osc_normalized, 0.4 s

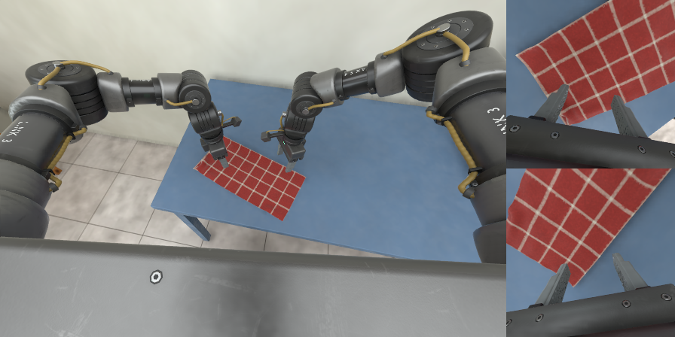R 512 -88 78, -4 6 -100, 93 36 -1, 67. L 518 134 79, 6 -10 -99, -93 -36 -2, 68. Base. Head 3 60. Camera 117 3 697, 50 3 -87, 5 -100 0

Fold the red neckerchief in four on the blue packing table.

[0.023, 0.126, 0.003, 0.040, 0.004, 0.380, -0.37, -0.149, -0.002, 0.003, -0.046, -0.008, 0.382, -0.36, 0.000, 0.000, 0.000, 0.000, 0.000]
